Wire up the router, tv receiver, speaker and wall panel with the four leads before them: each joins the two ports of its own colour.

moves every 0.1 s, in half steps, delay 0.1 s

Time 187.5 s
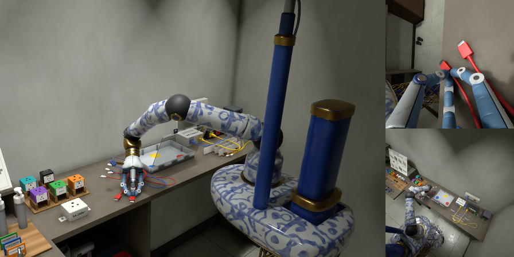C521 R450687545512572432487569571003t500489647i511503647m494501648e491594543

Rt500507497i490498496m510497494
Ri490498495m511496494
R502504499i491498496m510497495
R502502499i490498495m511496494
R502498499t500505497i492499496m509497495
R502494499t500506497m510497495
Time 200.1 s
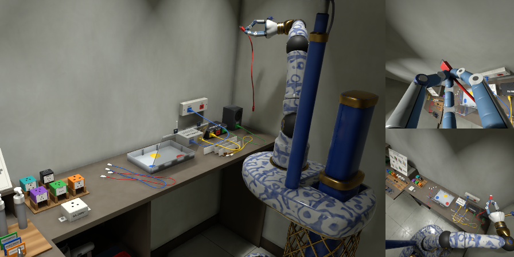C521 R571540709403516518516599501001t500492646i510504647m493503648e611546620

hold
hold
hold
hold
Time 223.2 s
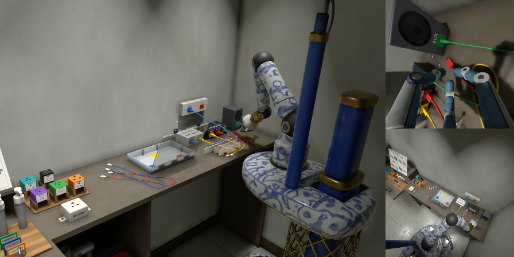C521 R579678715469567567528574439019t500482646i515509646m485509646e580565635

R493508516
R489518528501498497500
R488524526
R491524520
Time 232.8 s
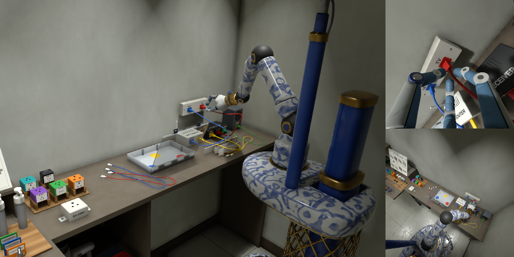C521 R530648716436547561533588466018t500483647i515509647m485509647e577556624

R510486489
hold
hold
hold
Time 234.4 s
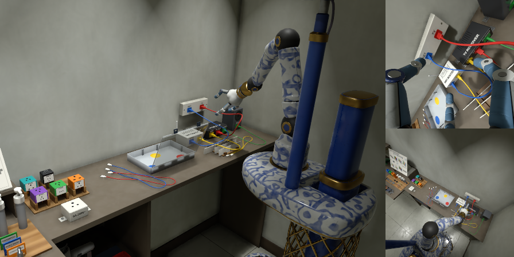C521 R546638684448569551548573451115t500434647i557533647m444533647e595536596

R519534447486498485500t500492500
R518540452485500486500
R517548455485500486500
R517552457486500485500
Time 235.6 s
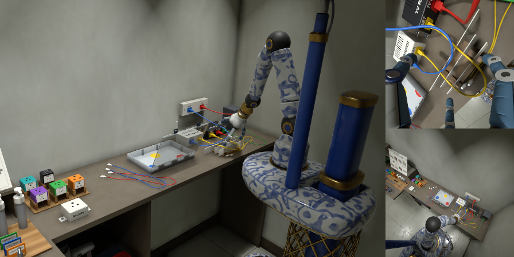C521 R554669662466588534562548438137t500423647i566538646m434538646e585541604

hold
hold
R498518501
R498534501
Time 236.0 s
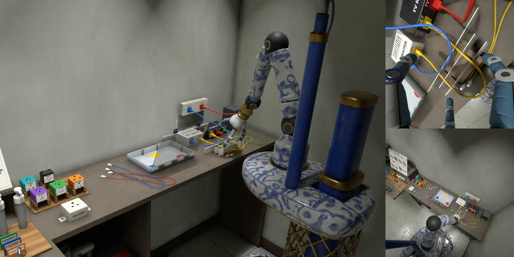C521 R554669662466587534562549438137t500423647i566538646m434538646e583542605

R497534502
R498526504
R493514509
R487506513
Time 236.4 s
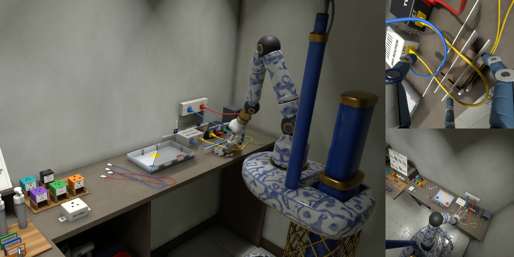C521 R554676663466588534562548438137t500423647i566538646m434538646e577546609

R484502516
R480498521
R477498523
R475500524
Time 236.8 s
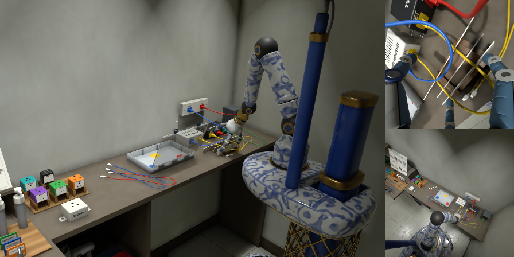C521 R550677667466588534562548438137t500423647i566539646m434539646e576548611

R477500523500500500500m500499501
R478498522
R480498521i500499501m500499501
R482500520i500498501
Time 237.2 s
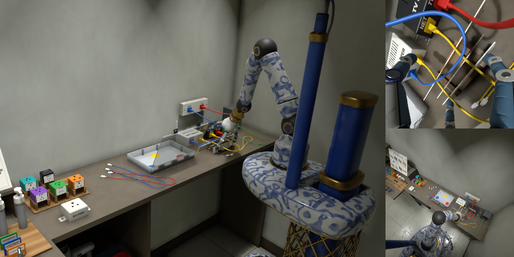C521 R545677672466588534562548438138t500423646i566540646m434539647e577549614

R484500516
R487500513i499496501m500498500
R491500508m500497500
R496500505i499495501
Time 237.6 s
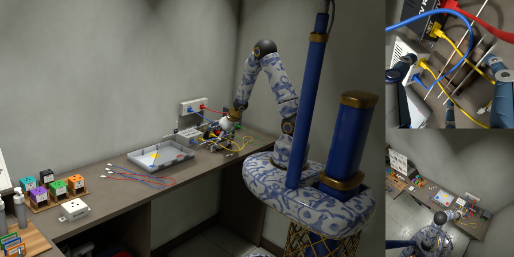C521 R542677675467588534562548438139t500423646i567541646m434540647e577550616

hold
Ri498495501m499497500
Ri498495501
Ri498494501
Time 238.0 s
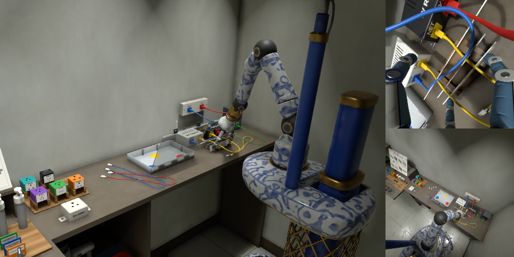C521 R542677675466588534562548438138t500423647i567540646m434539647e577550616

Rm500497501
hold
R497500502
R492500507i498495501
R489500509
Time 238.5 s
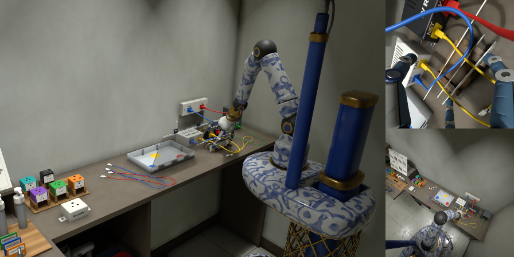C521 R541677675466588534562548438138t500423647i567539646m434538647e577550616

R489500509i497494501
R491498508m500497500
Ri497494502
hold
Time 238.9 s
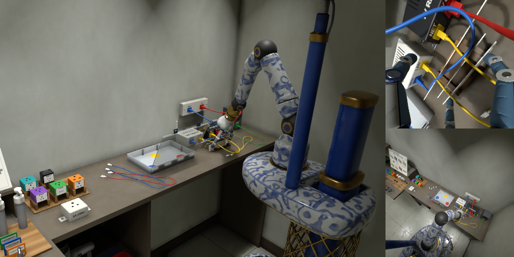C521 R540677676467588534562548438138t500423647i567539646m434539647e577551617

hold
Ri496494502
hold
R497500502
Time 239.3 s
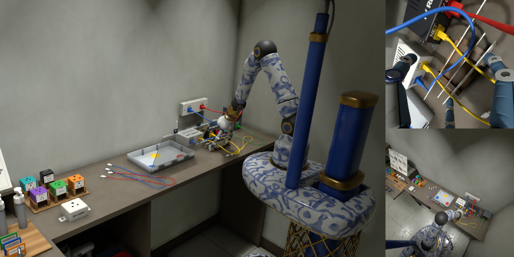C521 R540677677467588534562548438138t500423647i567538646m434538647e577551617

Ri495494502
R499500498
R504498495
R507490491
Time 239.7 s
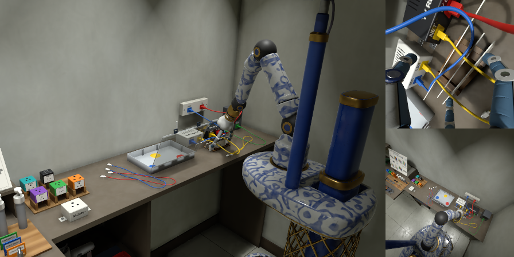C521 R541677676466588534562548438136t500423647i566536647m434537647e577551617

R507478489
R510464489i498498501m500501500
R508452490i502504499m500502500
R508442493i503505499
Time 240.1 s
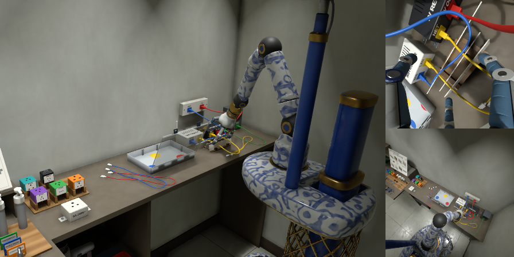C521 R542669674466588534562548438133t500423647i563533648m433537647e585545613

R507432496i503505498
R506428494
R504422491
R506420494
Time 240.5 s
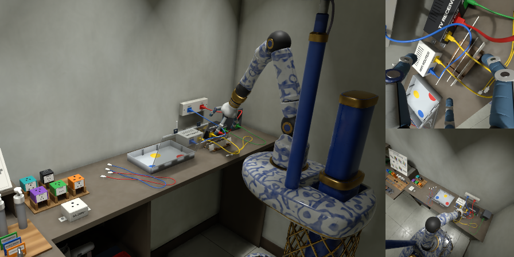C521 R544653673466587535562549439137t500423647i566538646m433538647e587539599

R507424496
R505434497
R503450498
R502466499
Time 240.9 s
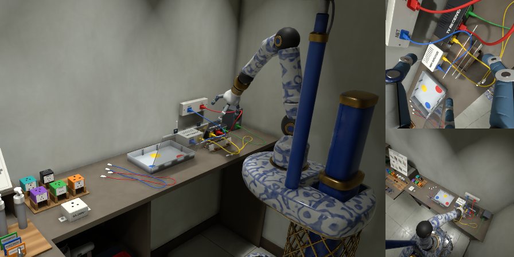C521 R545638672466587535562549438137t500423647i566538646m433538647e593535590

R500482500
hold
hold
hold
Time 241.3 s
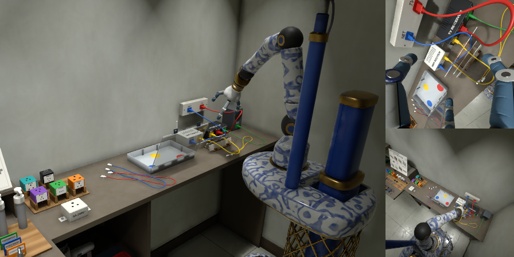C521 R545636672466588534562548438137t500423647i566538646m433538647e594535589

hold
hold
hold
hold
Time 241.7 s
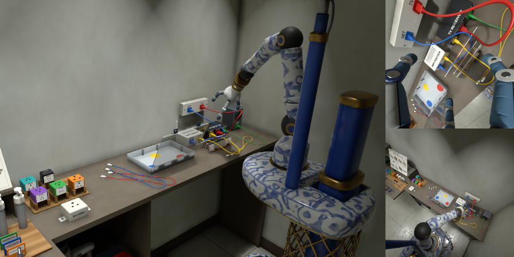C521 R545636672466588534562548438137t500423647i566538646m433538647e594535589

hold
hold
hold
hold
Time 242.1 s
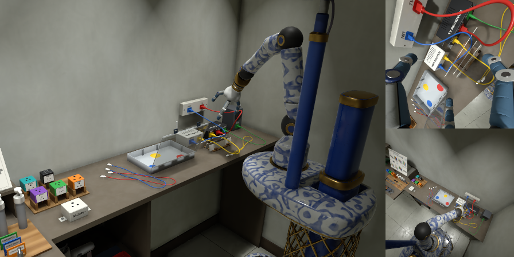C521 R545636672466588534562548438137t500423647i566538646m433538647e594535589

done
